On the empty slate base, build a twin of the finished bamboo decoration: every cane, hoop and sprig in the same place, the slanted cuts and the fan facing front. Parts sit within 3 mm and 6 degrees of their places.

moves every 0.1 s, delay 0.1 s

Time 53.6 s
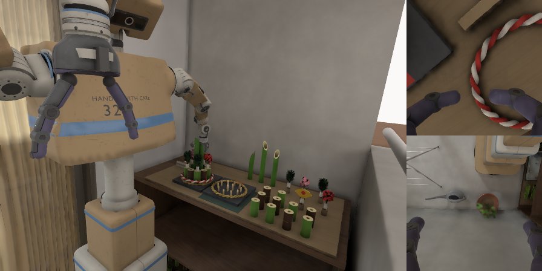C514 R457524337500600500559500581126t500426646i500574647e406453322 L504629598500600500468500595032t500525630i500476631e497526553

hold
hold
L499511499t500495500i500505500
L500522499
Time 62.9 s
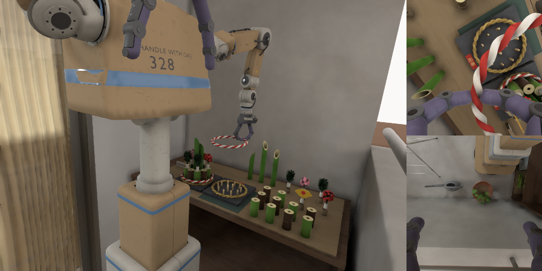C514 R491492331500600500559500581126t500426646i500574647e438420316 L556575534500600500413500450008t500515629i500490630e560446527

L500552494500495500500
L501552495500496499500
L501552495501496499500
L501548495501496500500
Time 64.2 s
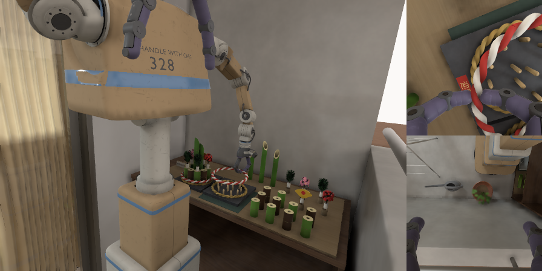C514 R490492331500600500559500581126t500426646i500574647e438421316 L557615530500600500420500440008t500515629i500490630e543492541

L500508502498495502500
L500514502
L499518500499499500500
L498517500
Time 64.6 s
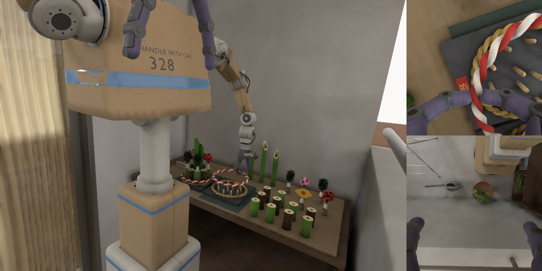C514 R490492331500600500559500581126t500426646i500574647e438421316 L558619531499600498423497437008t500515629i500490630e542496540

L498514500
L499513499
L499512499
L499512500
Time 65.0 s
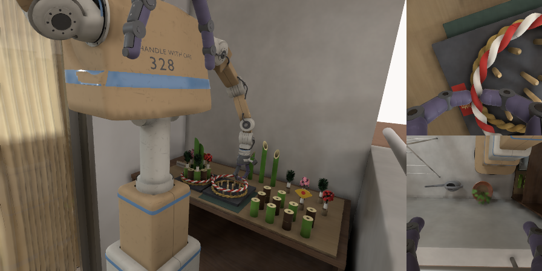C514 R490492331500600500559500581126t500426646i500574647e438421316 L557627531498600497423497436008t500515629i500490630e539504538

L499511500
L499506500
hold
hold
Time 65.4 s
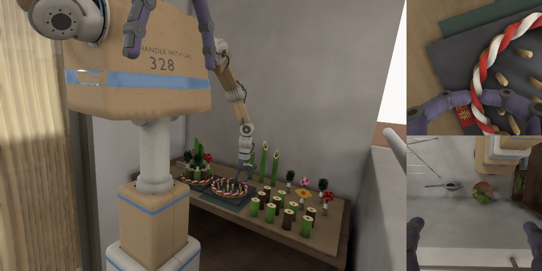C514 R490492331500600500559500581126t500426646i500574647e438421316 L558632530499600497423497436007t500514629i500490630e538509535

hold
Lt500497498i500504499
Lt500500501i500501500
Lt500502500i500498500
Lt500504500i500496500
Lt500510500i500488500
Lt500511501i500486500
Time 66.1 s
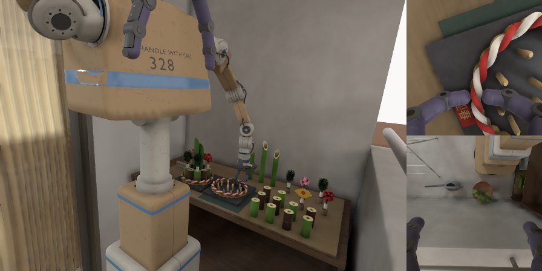C514 R490492331500600500559500581126t500426646i500574647e439421316 L558632531499600497423497436014t500518629i500487630e538509535

Lt500505501i500491501
hold
hold
Lt500499500
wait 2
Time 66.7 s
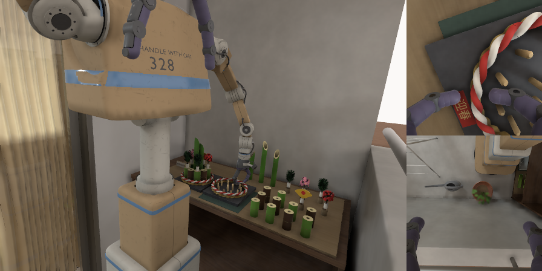C514 R490492331500600500559500581126t500426646i500574647e438421316 L558632531499600497423497436032t500525630i500476631e538509535

L499493500
L499483500
L498474499
L498467500
